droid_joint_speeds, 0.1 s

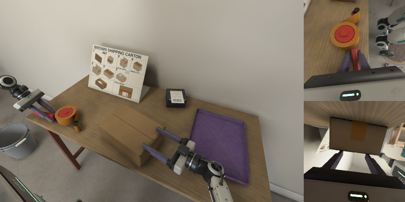R joints 71 59 -88 83 -4 61 74, 507 -135 117, 8 99 -6, -100 8 0, 90. L joints 86 96 -94 94 125 -74 99, 382 439 19, 18 -55 -82, -95 -31 0, 30. Torso joints 228. Base. Camera 201 -299 642, 65 37 -67, 51 -86 3

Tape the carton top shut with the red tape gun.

[0.00, 0.00, 0.00, 0.00, 0.00, 0.00, 0.00, 0.30, 0.00, 0.02, 0.00, 0.03, -0.01, 0.03, 0.01, 0.99, 0.000, 0.000, 0.000, 0.00]
